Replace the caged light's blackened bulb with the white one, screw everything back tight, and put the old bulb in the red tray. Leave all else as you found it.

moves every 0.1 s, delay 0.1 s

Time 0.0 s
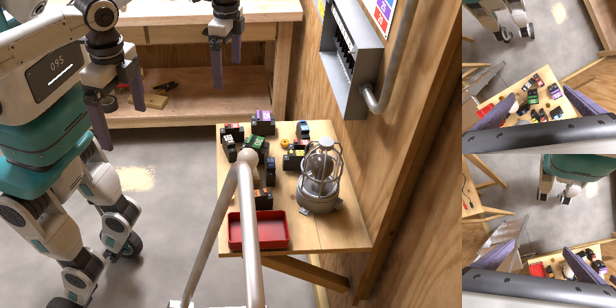C544 R440653430500600500534500594128e378599389 L494668505500600500534500594128e452612566

hold
L495500498500498500500
L486499495500495500500
L474497491500491500500
L462495487500486500500
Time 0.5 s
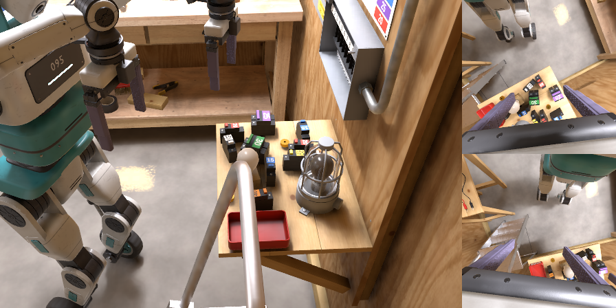C544 R440653430500600500534500594128e378599389 L490667504500600500529500596128e451612567

L453494483500482500500
L449495481500481500500e489483499
L449495482500481501500e488482496
L452495483500482501500e489483494
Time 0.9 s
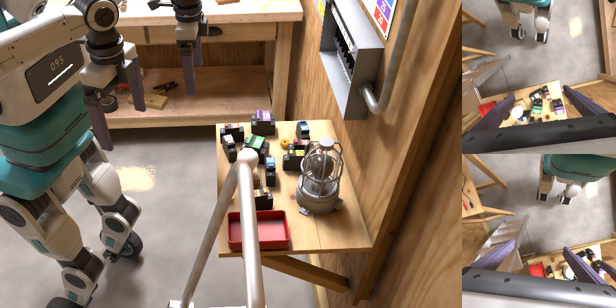C544 R440653430500600500534500594128e378599389 L467665495501600500499500600128e446604567

L461496486499486501500e492487494
L473498490499491501500e494491495
L485499495500495501500
L495500498500498501500
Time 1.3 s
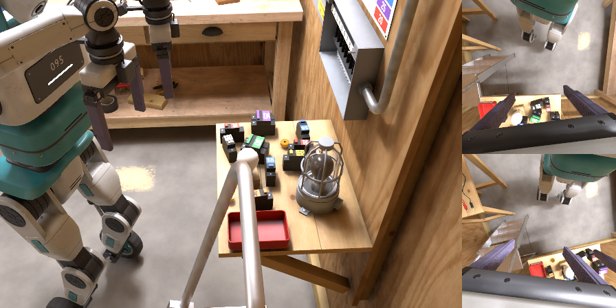C544 R439653430500600500534500594128e378599389 L454664491501600500484500599128e444600565

hold
hold
hold
hold
R500501502501501500500
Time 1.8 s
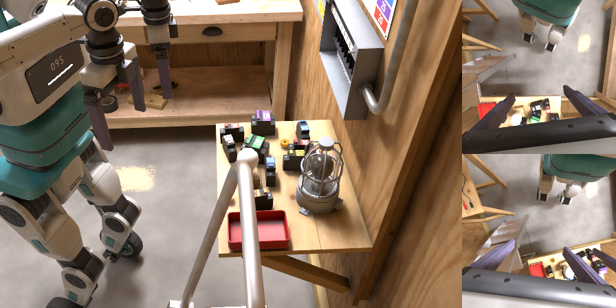C544 R440653430500600500534500594128e378599389 L454664490500600500483500599128e443599565

R500502506503503500500
R499503509506505500500
R499503512508508500500e495500496
R498504516510510500500e494499497
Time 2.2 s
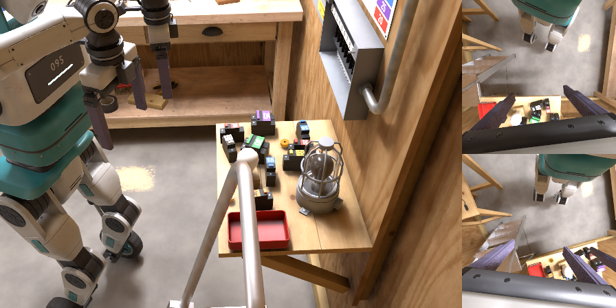C544 R439653433500600505538496592128e378600388 L454664491500600500483500599128e443599565

R498503520511512501500e495501495
R498503523514514502500e495503494
R498501527517517503500e493503493 L500500500
R498498529519520505500e492504492
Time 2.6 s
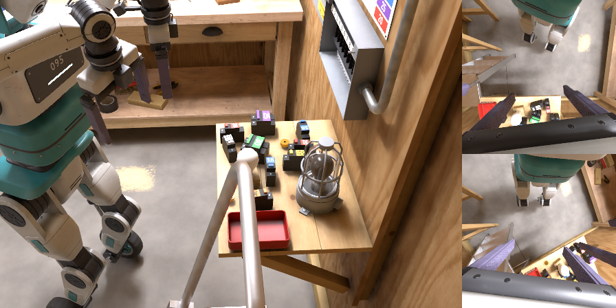C544 R438655443501597525558479579128e375600385 L454664491500600500483500599128e443599565

R499495531520522507500e492505491
R501492533522525509500e491505491
R502488533525527511500e489506490
R504482531527529514500e487507489
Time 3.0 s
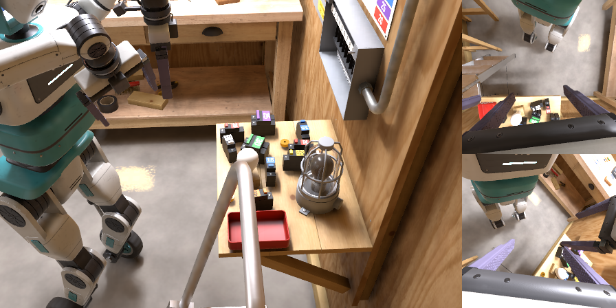C544 R438653455504587550581468550128e372602382 L454664491500600500483500599128e443599565

R508477528528532518500e487508488
R513473524530534522500e487508488
R517470519533535525500e486509488
R522468512535535527500e486509489
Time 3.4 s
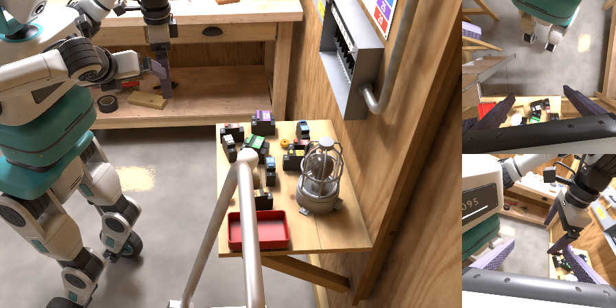C544 R443642469517557580598490486128e365606376 L454664491500600500483500599128e443599565

R528468505535534527500e488507492
R532471500533532526500e491505494
R533477495531530524500e493503496
R533484490528529522500e495501498
